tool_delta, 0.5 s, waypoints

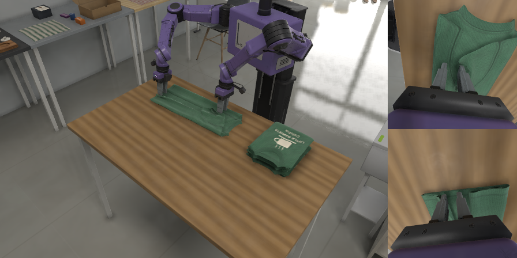R -188 915 1392, -9 99 -11, 65 14 75, 23. L 126 909 1219, -9 99 -11, -64 -14 -75, 27. Base. Camera 941, -1 65 76, 100 2 0

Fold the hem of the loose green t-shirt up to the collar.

R500516484492500500508 L500483483508500500502
